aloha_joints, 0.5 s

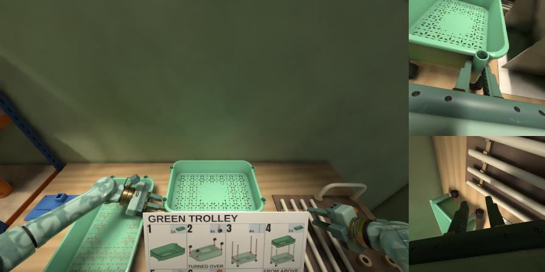R joints -19 29 22 119 77 -76 -101, 377 -375 917, 62 28 -73, -65 -34 -68, 32. L joints 35 43 -54 75 142 -70 102, 438 155 884, 0 -90 -44, -100 0 0, 21. Torso joints 407. Base. Head 0 38. Camera 130 0 1457, 79 0 -61, 0 -100 0
[0.610, 0.742, -0.940, 1.316, 2.486, -1.227, 1.784, 0.19, -0.338, 0.497, 0.389, 2.082, 1.336, -1.330, -1.765, 0.29, 0.407, 0.000, 0.000, 0.000, 0.001, 0.660]

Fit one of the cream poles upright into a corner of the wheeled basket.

[0.614, 0.743, -0.944, 1.317, 2.480, -1.225, 1.793, 0.00, -0.399, 0.458, 0.267, 2.098, 0.929, -1.102, -2.368, 0.29, 0.407, 0.000, 0.000, 0.000, 0.001, 0.661]
